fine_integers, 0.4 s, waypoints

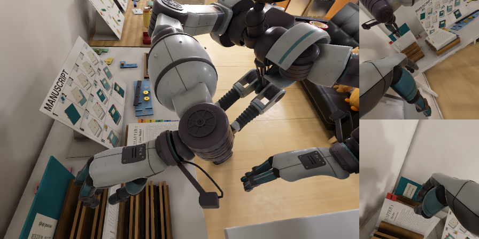R 878 336 232, 44 -3 -90, 82 -41 41, 15, tips 22 40 153, 30 76 155, 6 76 154. L 475 479 156, 0 0 -100, -92 39 0, 119, tips 22 14 152, 30 -130 154, 6 -130 154. Base. Camera 820 481 614, -37 -52 -77, -86 50 8
87839,33575,23180,23779,15247,5193,1530,2151,4001,15317,2996,7580,15474,573,7561,15429,47507,47892,15649,-17356,26155,-26,11900,2154,1362,15192,2990,-12962,15359,580,-13013,15448,0,0,0

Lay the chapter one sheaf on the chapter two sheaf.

87663,33726,19280,23782,15247,5193,1548,2078,3948,15316,2998,7599,15497,575,7563,15426,47500,47889,15654,-17367,26139,-15,11900,2154,1362,15192,2990,-12961,15360,581,-13012,15448,-6,13,0
